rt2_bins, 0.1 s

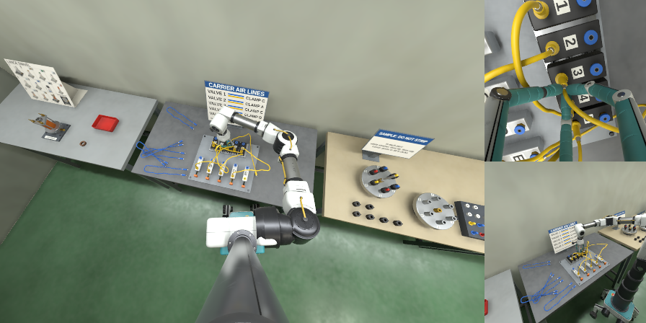R 552 77 109, 5 -8 -100, 50 -86 10, 1, tips 0 -10 199, 7 4 199, -2 3 199. Base. Head -2 69. Camera 34 -5 1140, 36 -1 -93, -4 -100 0

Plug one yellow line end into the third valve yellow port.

0 128 128 128 128 128 128 241 128 128 128 128 128 128 128 128 128 128 128 128 128 128
